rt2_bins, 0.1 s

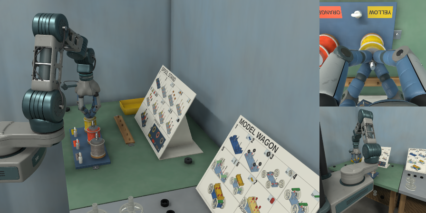R 316 328 906, 0 1 -100, 50 87 1, 10, tips 0 -14 157, 14 0 157, 0 15 157, -14 0 157. Base. Camera 579 -1131 1544, 3 92 -39, 100 -4 0

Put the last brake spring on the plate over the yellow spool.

0 128 128 129 128 128 129 255 128 128 128 128 128 128 128 128 128 128 128 128 128 128 128
